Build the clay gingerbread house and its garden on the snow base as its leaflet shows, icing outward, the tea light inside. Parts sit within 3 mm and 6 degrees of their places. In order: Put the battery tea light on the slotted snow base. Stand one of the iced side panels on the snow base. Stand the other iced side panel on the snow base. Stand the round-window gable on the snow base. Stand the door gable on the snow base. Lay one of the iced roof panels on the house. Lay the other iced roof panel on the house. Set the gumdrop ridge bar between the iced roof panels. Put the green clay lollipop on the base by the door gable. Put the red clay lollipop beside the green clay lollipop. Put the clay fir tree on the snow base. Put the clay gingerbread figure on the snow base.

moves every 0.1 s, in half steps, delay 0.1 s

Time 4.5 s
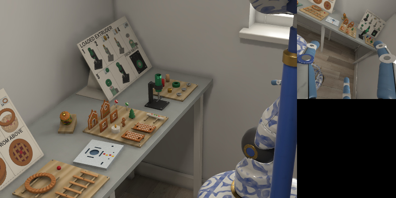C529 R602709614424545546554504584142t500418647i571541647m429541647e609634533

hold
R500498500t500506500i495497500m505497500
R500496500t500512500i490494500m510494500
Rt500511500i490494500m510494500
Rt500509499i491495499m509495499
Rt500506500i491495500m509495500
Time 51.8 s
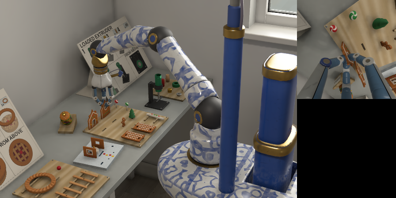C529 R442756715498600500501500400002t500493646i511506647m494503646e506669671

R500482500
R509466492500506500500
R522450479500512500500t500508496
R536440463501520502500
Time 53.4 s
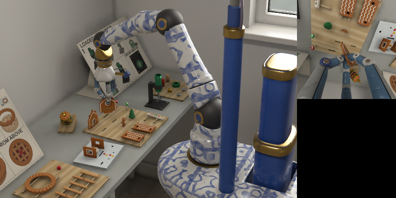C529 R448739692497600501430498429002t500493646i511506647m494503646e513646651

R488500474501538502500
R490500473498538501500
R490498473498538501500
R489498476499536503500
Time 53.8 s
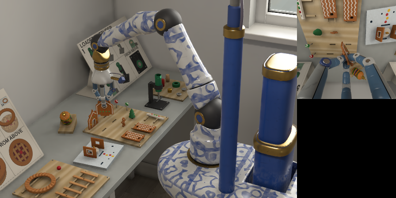C529 R445739686496600501413497452002t500493646i511506647m494503646e512645647

R487500473499536503500
R489500471498538501500
R490498473500538500500
R488498474500536500500
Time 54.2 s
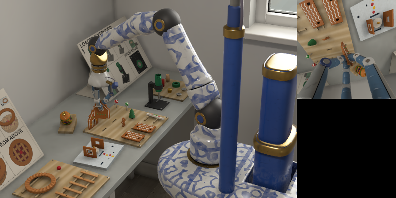C529 R443739682495600501403495474002t500493646i511506647m494503646e510644643

R488500474498536501500
R488500474499538503500
R490498473499538503500
R489498471498538501500
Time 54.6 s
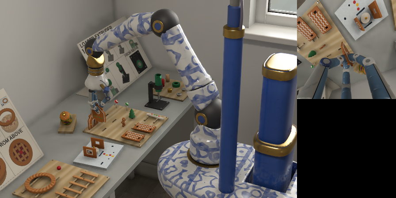C529 R440739675495600502400495506002t500493646i511506647m494503646e509643639

R488500474498538501500
R488500474499536503500
R488498474499536503500
R488498474498536501500
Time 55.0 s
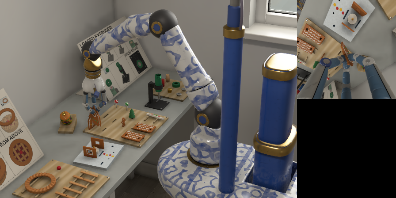C529 R438739669494600502406494534002t500493646i511506647m494503646e508642636

R488500474497538502500
R490500473498538504500
R490498473499538503500
R488498474498536501500
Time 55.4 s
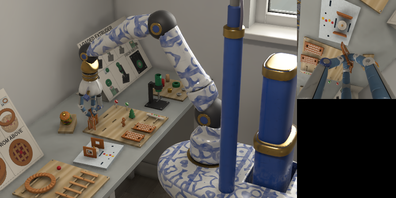C529 R435739663493600502419493559002t500493646i511506647m494503646e507641632

R488500474498536501500e497500492
R488500474499538503500
R490498473498538504500
R490502473497536502500
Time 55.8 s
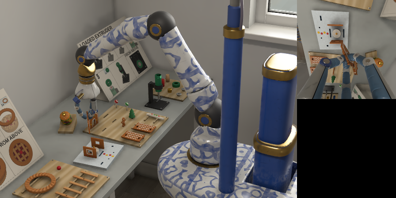C529 R433739659493600503436493577002t500493646i511506647m494503646e506641630

R490506473498536501500
R490516473498538501500
R492530472498536504500
R494540475498532504500
